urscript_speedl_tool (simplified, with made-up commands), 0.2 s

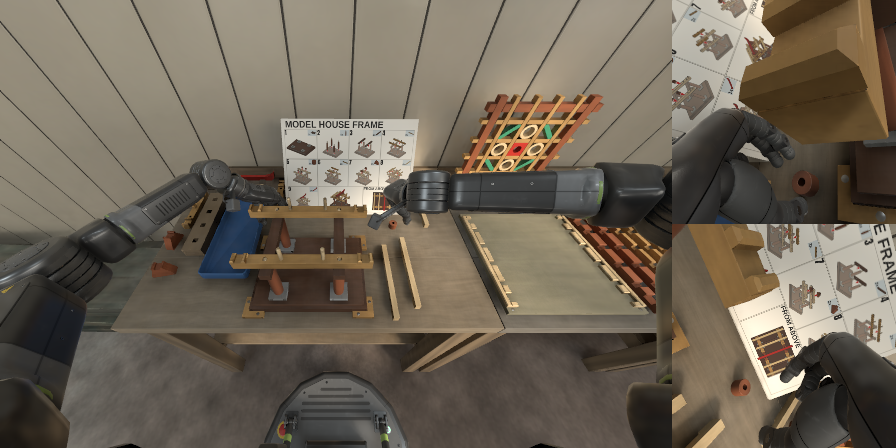R 174 440 425, 34 92 18, -38 -4 92, 30, tips 15 16 125, 16 79 127, 6 43 81, -10 40 66, -21 39 59. L -199 519 476, 0 100 0, -86 0 -50, 38, tips 15 -20 125, 24 -73 126, 7 -73 126, -10 -41 66, -21 -39 60. Base. Head 0 45. Camera 1349, 0 75 66, 100 0 0

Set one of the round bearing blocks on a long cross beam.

right: speedl(in_tool([0.000, 0.000, 0.000, 0.00, 0.00, 0.00]), a=5)
right: rq_move(26)
right: set_thumb([0.002, -0.087, -0.012])
right: set_index([0.018, 0.071, -0.009])
right: set_middle([-0.003, 0.205, 0.146])
right: set_ring([0.000, 0.000, 0.000])
right: set_little([0.000, 0.000, 0.000])
left: speedl(in_tool([0.000, 0.000, 0.000, 0.00, 0.00, 0.00]), a=5)
left: rq_move(155)
left: set_thumb([0.000, 0.000, 0.000])
left: set_index([0.000, 0.000, 0.000])
left: set_middle([0.000, 0.000, 0.000])
left: set_ring([0.000, 0.000, 0.000])
left: set_little([0.000, 0.000, 0.000])
set_base([0.000, 0.000, 0.00])
set_head([0.00, 0.00])
